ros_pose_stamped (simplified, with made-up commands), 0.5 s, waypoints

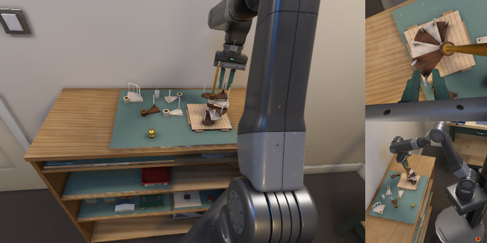R 399 -365 1004, -12 18 -98, 82 57 0, 20. Base. Camera 75 242 1409, 48 -57 -67, -72 -69 7
pose: {position: {x: 0.3993, y: -0.3649, z: 1.0036}, orientation: {x: -0.461, y: -0.880, z: -0.050, w: 0.097}}
gripper: {position: 0.0196}
base: {forward: 0.0000, left: 0.0000, turn_left: 0.000}

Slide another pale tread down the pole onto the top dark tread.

pose: {position: {x: 0.4355, y: -0.3764, z: 1.0213}, orientation: {x: -0.458, y: -0.882, z: -0.050, w: 0.097}}
base: {forward: -0.0002, left: 0.0001, turn_left: 0.000}
